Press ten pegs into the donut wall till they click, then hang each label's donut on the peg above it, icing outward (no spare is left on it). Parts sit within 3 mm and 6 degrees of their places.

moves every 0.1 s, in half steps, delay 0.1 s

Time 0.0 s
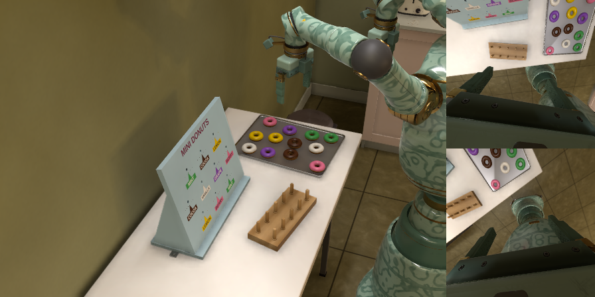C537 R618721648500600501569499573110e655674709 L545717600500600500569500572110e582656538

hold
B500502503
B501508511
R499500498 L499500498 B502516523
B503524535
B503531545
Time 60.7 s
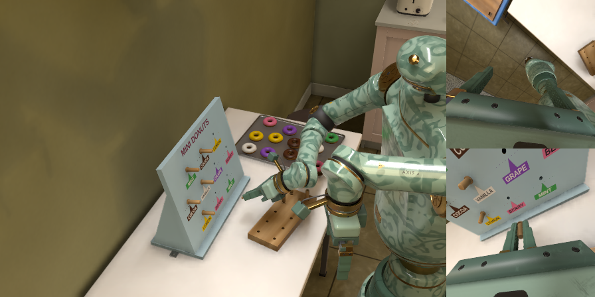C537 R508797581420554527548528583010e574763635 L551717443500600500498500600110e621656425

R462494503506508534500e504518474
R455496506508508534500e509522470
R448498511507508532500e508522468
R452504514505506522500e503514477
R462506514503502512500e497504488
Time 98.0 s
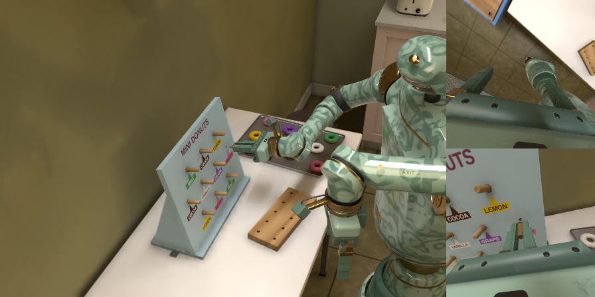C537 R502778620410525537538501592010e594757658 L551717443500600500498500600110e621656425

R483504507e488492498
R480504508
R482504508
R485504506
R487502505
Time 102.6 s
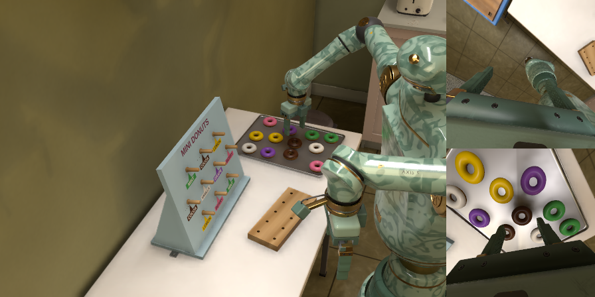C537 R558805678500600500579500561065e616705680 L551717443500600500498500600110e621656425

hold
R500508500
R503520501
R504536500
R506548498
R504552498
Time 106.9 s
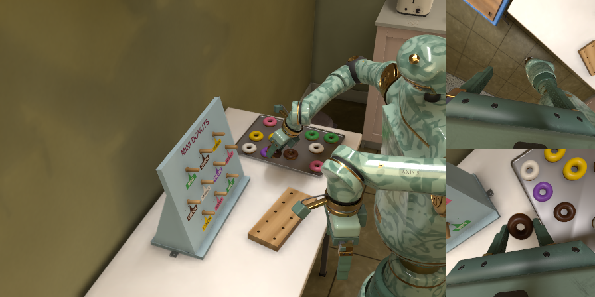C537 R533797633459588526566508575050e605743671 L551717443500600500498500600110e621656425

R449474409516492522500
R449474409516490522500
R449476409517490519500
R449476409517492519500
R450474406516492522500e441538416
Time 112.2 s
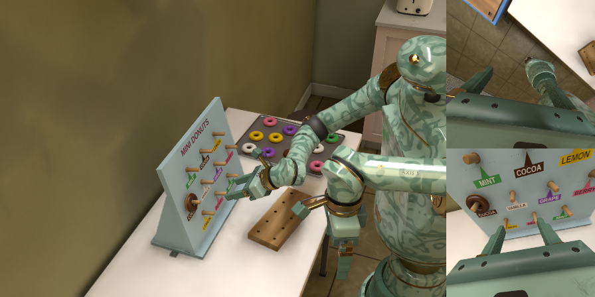C537 R502783576424558531538501593066e570762629 L551717443500600500498500600110e621656425

R558522593492502480500e553494591
R559522595492502480500e556482592
R560520592493502479500e556470592
R560520592493502479500e557458591
R560520592492502480500
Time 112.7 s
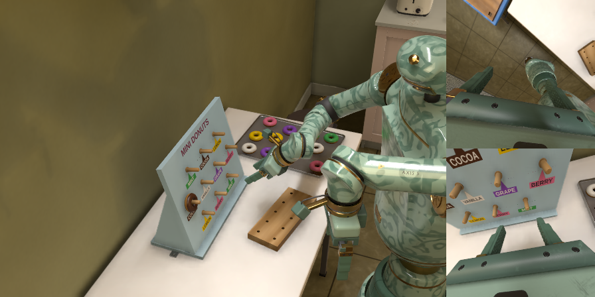C537 R518788601436573526538500592066e585756654 L551717443500600500498500600110e621656425

R560520592492500480500
R560520592491500478500
R560518592491502478500
R560516592492502480500
R560518592492500480500
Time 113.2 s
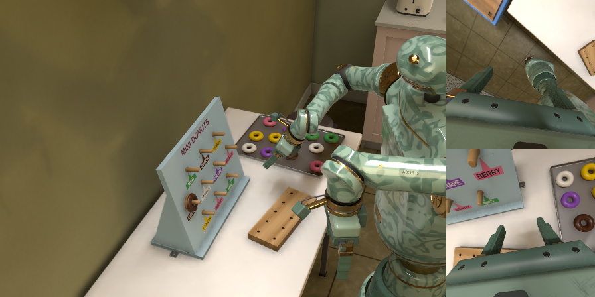C537 R534794625452585520538500592066e604735674 L551717443500600500498500600110e621656425

R559518590492500480500
R559516590492500480500
R559516590492500480500
R559518590492500480500
R560518588492500480500
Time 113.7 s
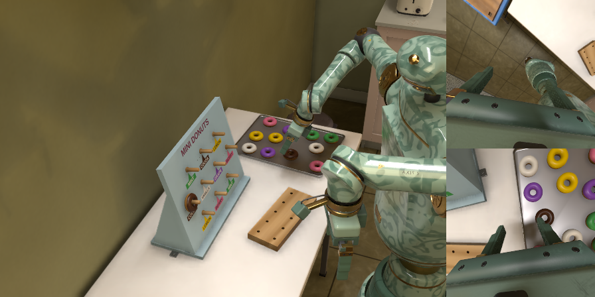C537 R550799650469594513538500593066e618707680 L551717443500600500498500600110e621656425

R558518588492500482500
R558520588492502482500
R560522588492500480500e514472496
R560522588492500480500
R558524586492500480500
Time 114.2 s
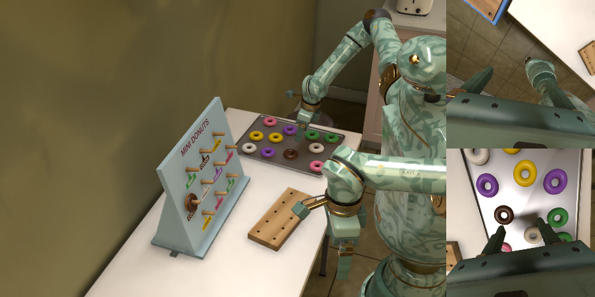C537 R566805674487599505538500592066e622696679 L551717443500600500498500600110e621656425

R555526581492498482500
R540524559495498487500
R525522535496500491500
R512514514
hold
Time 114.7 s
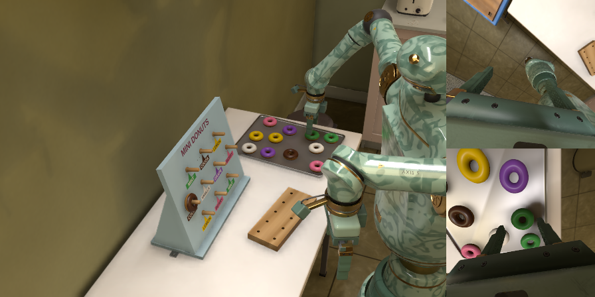C537 R577811690500600499538501592066e621699680 L551717443500600500498500600110e621656425

hold
hold
hold
R500508500
R499518498
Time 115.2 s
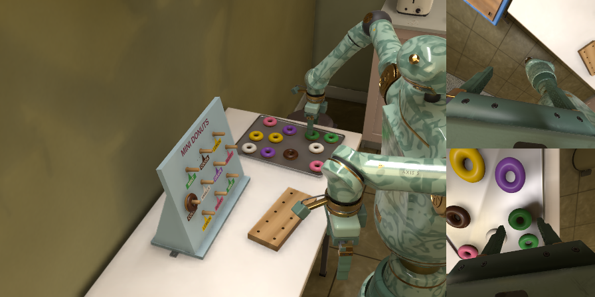C537 R577812690500600500538500592066e621700680 L551717443500600500498500600110e621656425

R501530497
R500538500
R500534500
R500524500
hold
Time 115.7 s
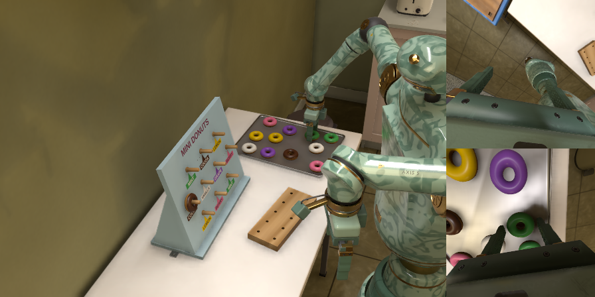C537 R577820690500600500538500592066e619707680 L551717444500600500498500600110e621656425

hold
R500500500
R500500500502500499490
hold
hold
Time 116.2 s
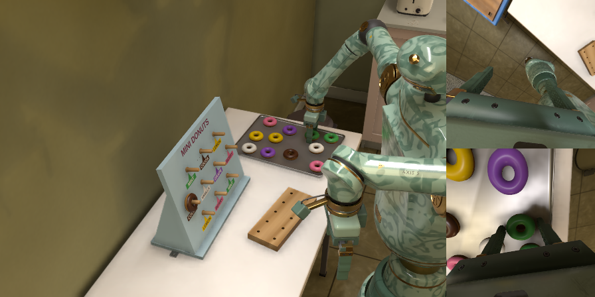C537 R577821690500600500538500592056e619707680 L551717443500600500498500600110e621656425

hold
hold
hold
R502500499500500500497
hold
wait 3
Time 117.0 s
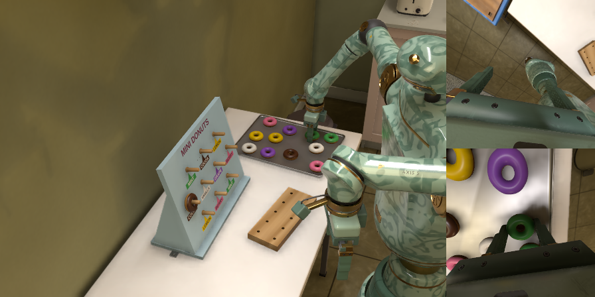C537 R577821690500600500538499592053e619707680 L551717443500600500498500600110e621656425

hold
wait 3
R500500500500500500497
hold
hold
hold
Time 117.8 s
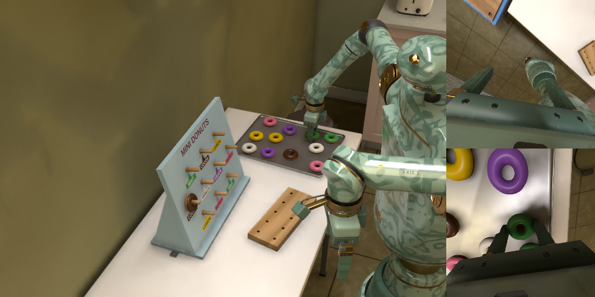C537 R577821690500600500538500592051e619707680 L551717443500600500498500600110e621656425

hold
hold
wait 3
R499482498502500504500
R495462493503500507500
R477448471505500513500
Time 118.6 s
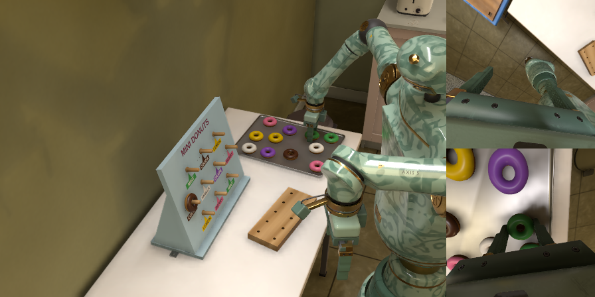C537 R577818689499600501538500592050e620703680 L551717444500600500498500600110e621656425

R458442446508500520500
R447444429509500522500
R444450422509500522500
R440456419509500522500
R438458420508500525500
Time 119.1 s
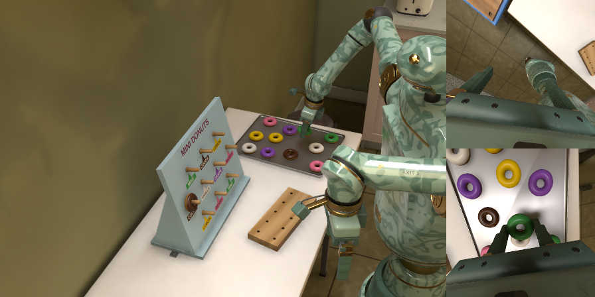C537 R564804673480598509538499592050e621696679 L551717443500600500498500600110e621656425

R440460419507500523500
R439460417509500522500
R439462417509500522500
R439464415507500523500
R439466415509500522500
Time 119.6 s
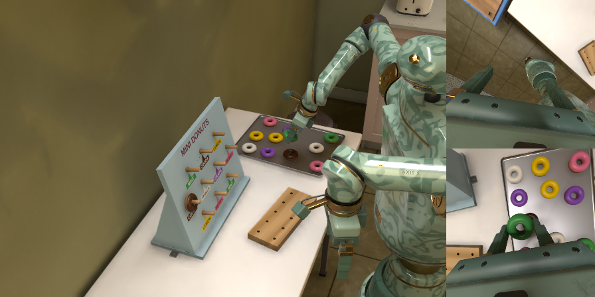C537 R548793650460590517538499592051e617708680 L551717443500600500498500600110e621656425

R439466417509500522500
R441466416508500520500
R440464414508500520500e431604464
R439464415509500522500e424598452
R439466415511500521500e418592439
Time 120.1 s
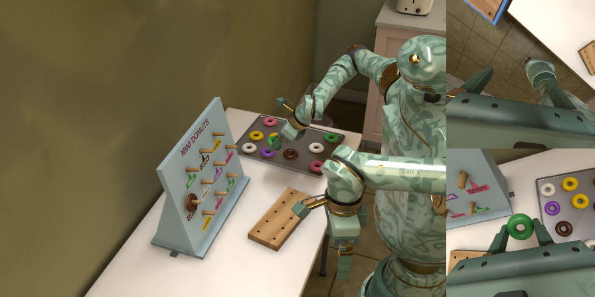C537 R531783627443579524539500592050e601736673 L551717443500600500498500600110e621656425

R440466414511500521500e420586427
R439464415509500522500
R440464414509500522500
R440464414509498522500
R439464417509498522500
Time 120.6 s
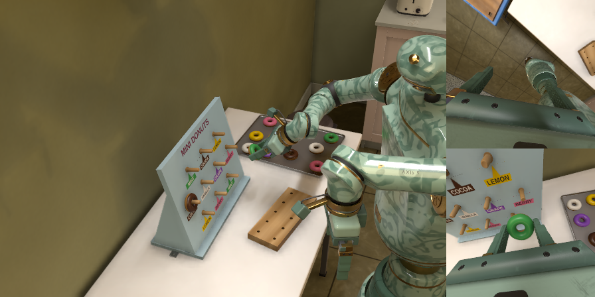C537 R514774604429563530539500592050e580755650 L551717443500600500498500600110e621656425

R439464417509500522500e439516415
R439466417509500522500e439502417
R438464418509498522500e441492421
R436466418509498522500e444484424
R433466422509498522500e449474424
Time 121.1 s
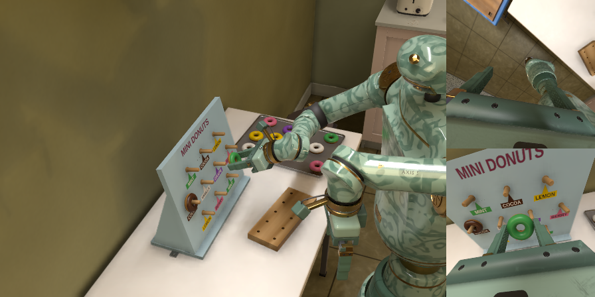C537 R497764582418545535539500592051e564756627 L551717443500600500498500600110e621656425

R430468425508500520500e452464427
R431472433508498518500e457460433
R442482455506498515500e468466455
R458492478501498508500e481474475
R477498497500498504500
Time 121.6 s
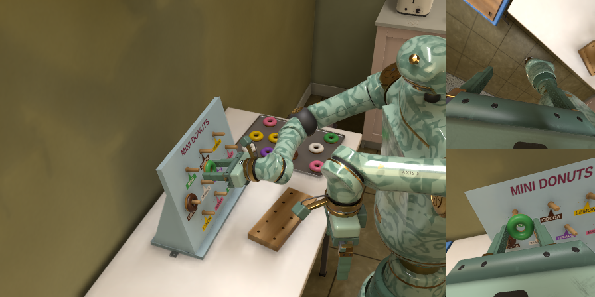C537 R480757564412528538539500592051e554747611 L551717443500600500498500600110e621656425

hold
hold
hold
hold
hold
R493498503
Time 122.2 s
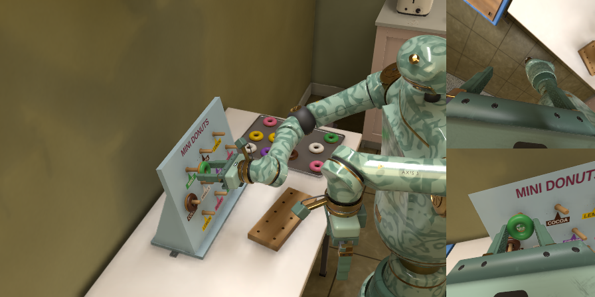C537 R478758564411527537538501592051e554746612 L551717443500600500498500600110e621656425

R483498507
R473502513
R468508516
R468510516
R471508514
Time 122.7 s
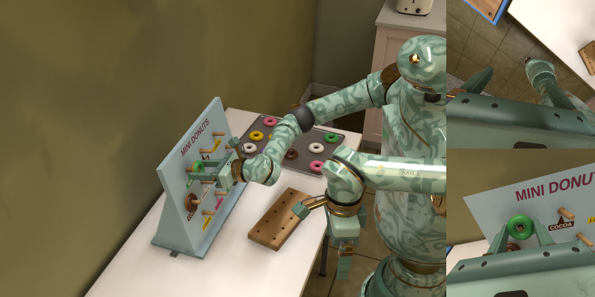C537 R472759567411527537539500592051e552743612 L551717443500600500498500600110e621656425

R477508512
R484506509
R491502504
hold
hold
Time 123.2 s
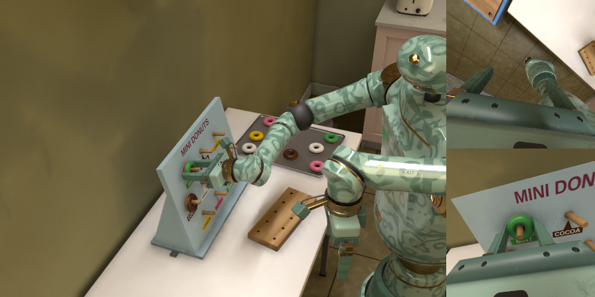C537 R467760569411527537538500592051e552742612 L551717443500600500498500600110e621656425

hold
hold
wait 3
R500500500500500500515
hold
hold
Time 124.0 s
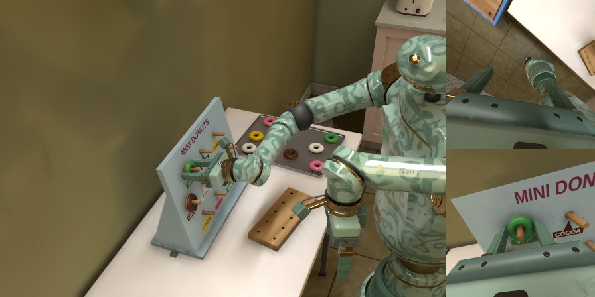C537 R467760569411527537538500592065e552742612 L551717443500600500498500600110e621656425

hold
R506498500
R520494492498500496500
R543492489496500491500
R572492490496500484500
R586500510493500479500e525538529
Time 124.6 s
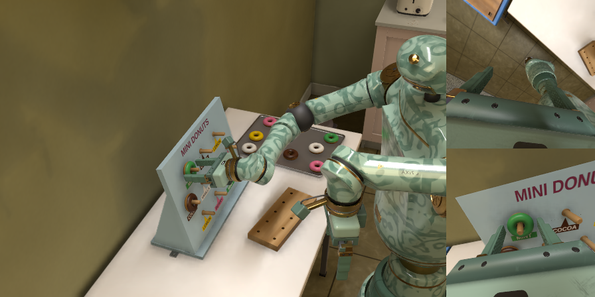C537 R473759567412532536538500592065e554746613 L551717443500600500498500600110e621656425

R580514542490500476500e532536552
R570526570491500473500e541532572
R560534586491498473500e545524581
R551538591491500473500e546514585
R547540593491500473500e549502586
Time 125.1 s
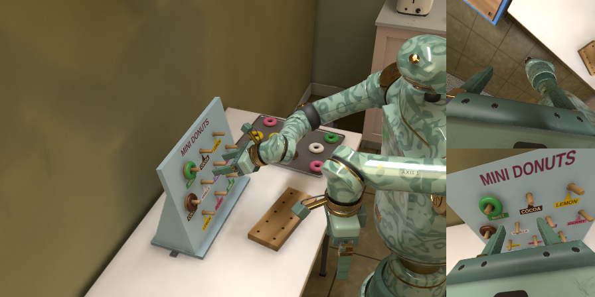C537 R493765583421554531536499593065e565753632 L551717443500600500498500600110e621656425

R545538592492500475500e551490587
R544538594490500476500e554482588
R544538594490500476500e558474586
R544536594492500475500
R543536593492500475500
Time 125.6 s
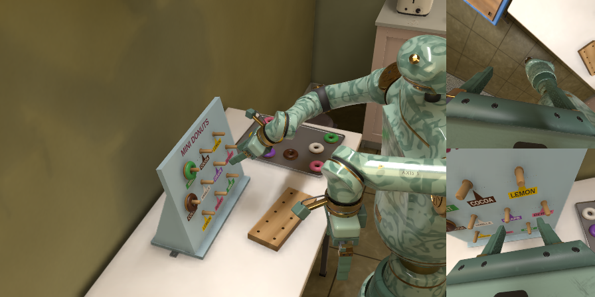C537 R504775608436572525535499594065e580748656 L551717443500600500498500600110e621655425

R545536592492498475500
R545534592490498476500
R543534593490500476500
R543536593492500475500
R544536590492498475500
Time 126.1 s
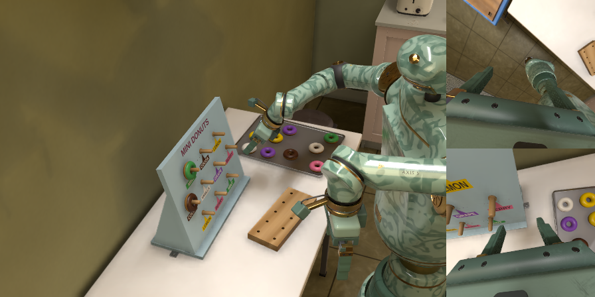C537 R516785633454587518534499594065e597735672 L551717443500600500498500600110e621656425

R544536590490498476500
R544534590491500478500
R544534590493500477500
R544536590493498477500
R544536590490498476500
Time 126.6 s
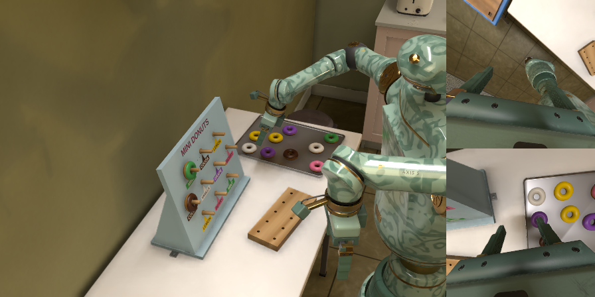C537 R528795657474596510532499595065e608724678 L551717443500600500498500600110e621655425

R546538589490498476500
R545540587493498477500
R542540584493498479500
R537538573494500481500
R526534552496500486500
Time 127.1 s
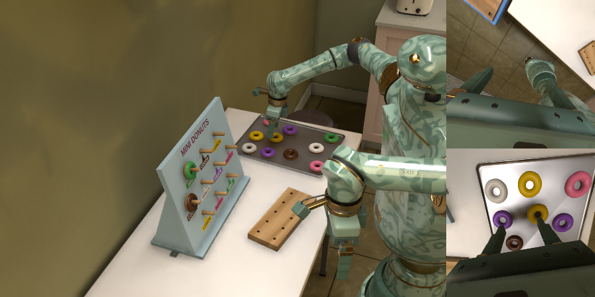C537 R539806681495600502530500595065e609724678 L551717443500600500498500600110e621655425

R514524529499500492500
R506512510
R503502501
hold
hold
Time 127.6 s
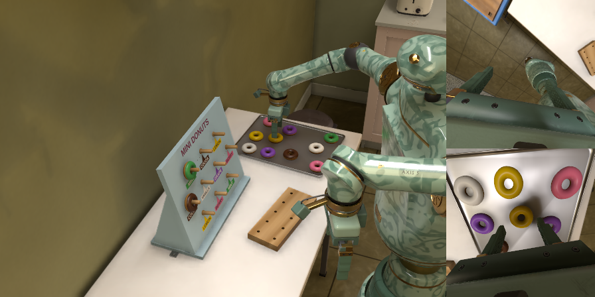C537 R542811686500600500530500595065e608726677 L551717443500600500498500600110e621655425

R499508503
R496520506
R495532504500498500500
R497538503
R499534503
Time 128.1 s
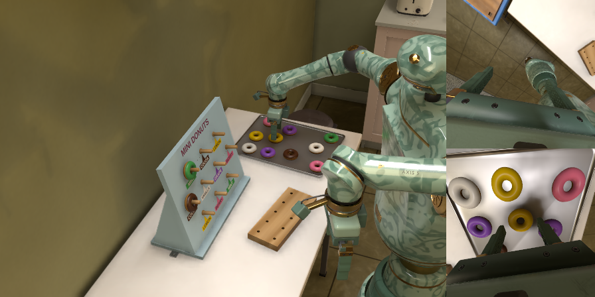C537 R542816687500600500530500595065e606731676 L551717443500600500498500600110e621655425

R500524500
R500512500
hold
R500500500
R500500500500500500490
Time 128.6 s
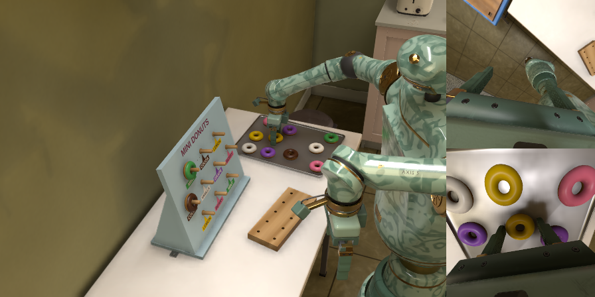C537 R541821688500600500530500596065e605733675 L551717443500600500498500600110e621655425

hold
hold
hold
R502498499500500500497
hold
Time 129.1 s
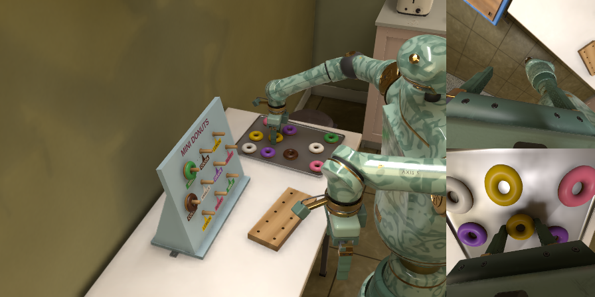C537 R541821688500600500530500596054e605734675 L551717443500600500498500600110e621655425

hold
hold
R497482499502500504500
R494464492503502507500
R485454465506502515500
R475456435507502523500
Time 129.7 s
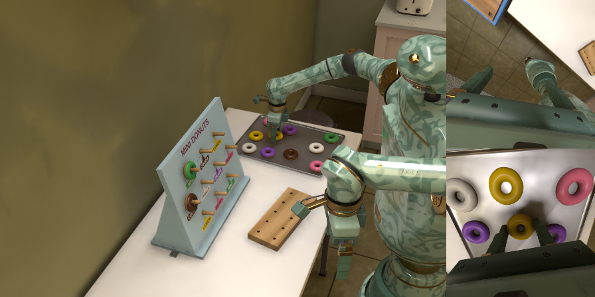C537 R540816686496600502531499595053e608728677 L551717444500600500498500600110e621655425

R466464414509502527500
R463472405510502528500
R464478402510500528500
R466482402509500527500
R466484402508502525500
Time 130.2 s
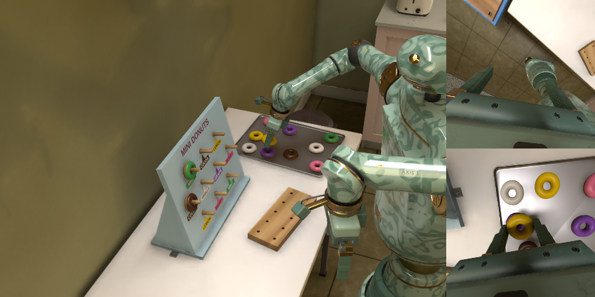C537 R531807662471595511532498595053e609727677 L551717443500600500498500600110e621655425

R464486402508502525500
R463488401509502527500
R463488401509502527500e465564467
R466488402511502526500
R466488402511500526500
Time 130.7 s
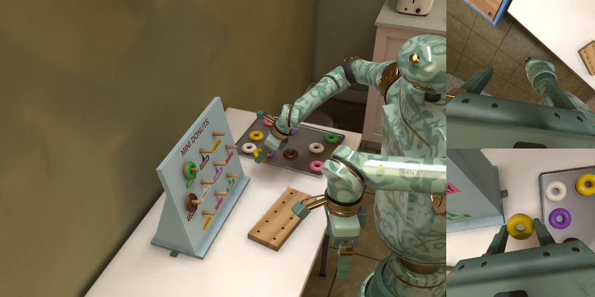C537 R521803635450584519534499594053e601743670 L551717443500600500498500600110e621655425

R465490400508500525500
R465490400508502525500
R466490402511502526500
R466490402511500526500e459562417
R466490402508500525500e460552415
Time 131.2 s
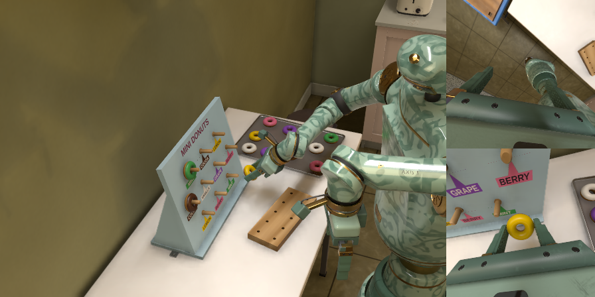C537 R512801608432568527536499593053e591763650 L551717443500600500498500600110e621655425

R463488401508502525500e462544410
R463488401509502527500e463536405
R463488401511500526500e463526407
R462490403510500524500e463516407
R458490405508500525500e463506405
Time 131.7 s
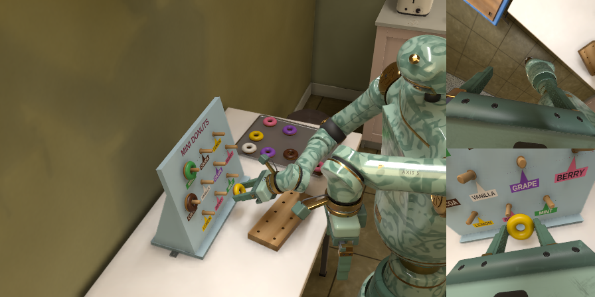C537 R502797581419548533538499593053e580772624 L551717443500600500498500600110e621655425

R455492408508500525500e463498405
R455494417508500525500e464490409
R459498443507500517500
R466502471504500509500
R479504491
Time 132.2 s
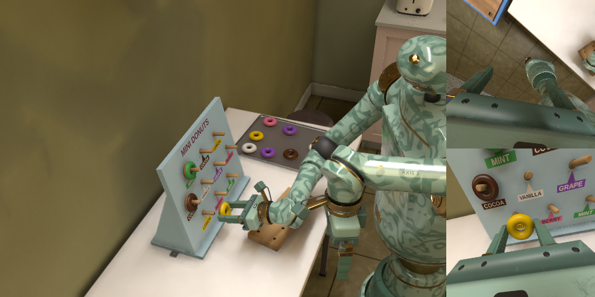C537 R490796560411528537539500592053e572770603 L551717443500600500498500600110e621655425

hold
hold
hold
hold
hold
R501500502
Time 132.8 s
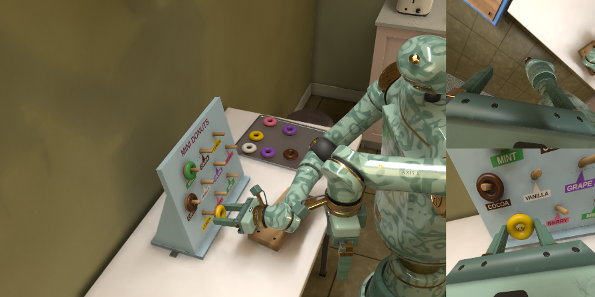C537 R488796560411527537538500592053e572769602 L551717443500600500498500600110e621656425

hold
R501500502
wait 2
R493500505499500503500
R484500509
R473504513
R466508516
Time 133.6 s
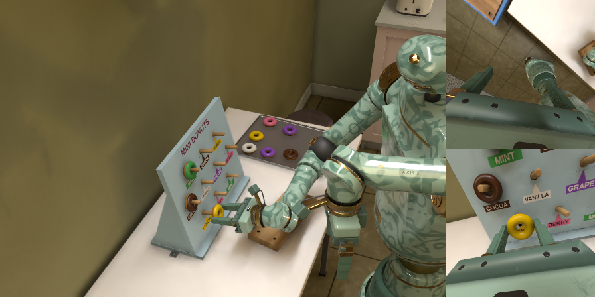C537 R485797562411526537538501592053e570768603 L551717443500600500498500600110e621656425

R466510516
R469510513
R476508510
R483504507
R493504503
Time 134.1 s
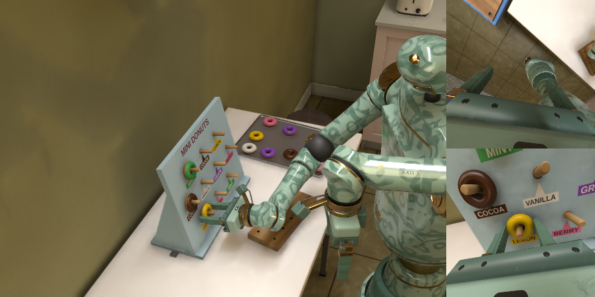C537 R477799565411526537538501592053e567765601 L551717443500600500498500600110e621656425

hold
hold
hold
R501498502500500500513
hold
hold
